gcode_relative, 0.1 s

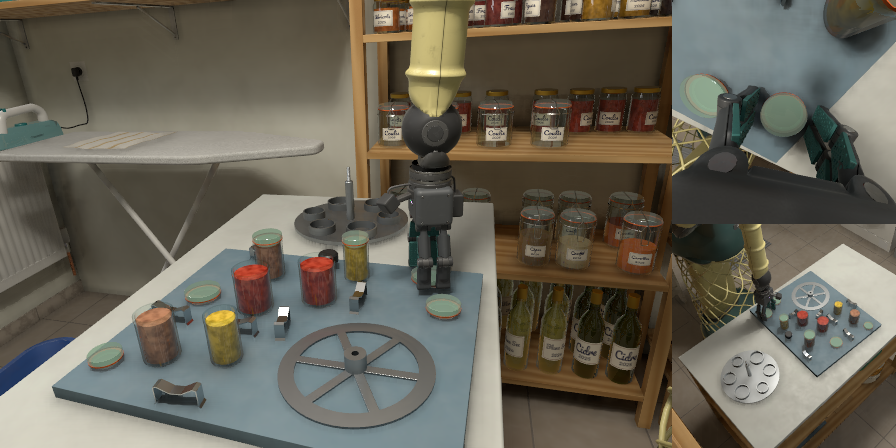R 521 -228 41, 1 0 -100, 7 -100 0, 70. Base. Camera 614 481 410, 7 -93 -37, -100 -6 -6

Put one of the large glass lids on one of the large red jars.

G91 G1 X0.0 Y0.0 Z-0.3 A0.0 B0.0 C0.0 S46.8
